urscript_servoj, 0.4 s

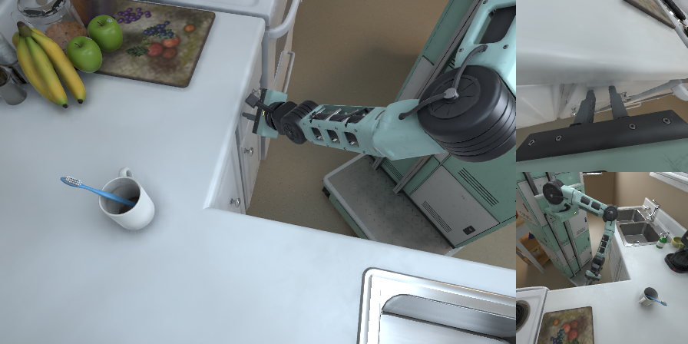R joints -34 106 -44 96 119 -6 -46, 641 -355 112, 14 -80 -58, -62 -52 58, 26. Torso joints 922. Camera 916 135 861, -23 -38 -90, -84 54 -1
servoj([-0.5866, 1.8499, -0.7602, 1.6757, 2.0690, -0.1118, -0.8050])
rq_move(196)
set_torso([0.922])

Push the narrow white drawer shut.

servoj([-0.5755, 1.8496, -0.7628, 1.6639, 2.0663, -0.1173, -0.8086])
rq_move(195)
